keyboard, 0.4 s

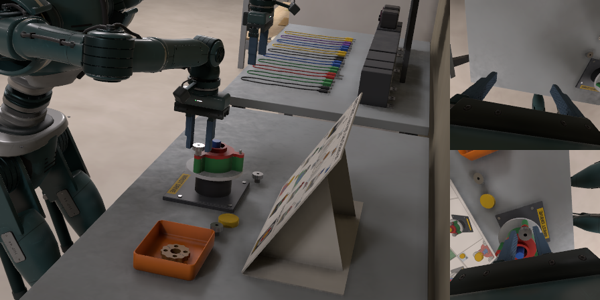R -11 584 1508, -1 100 0, -95 -1 32, 33. L 125 478 1923, 0 100 0, -27 0 -96, 110. Base. Camera 1540, 3 37 93, 100 -8 0

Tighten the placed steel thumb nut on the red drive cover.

R> a1 q20 x20
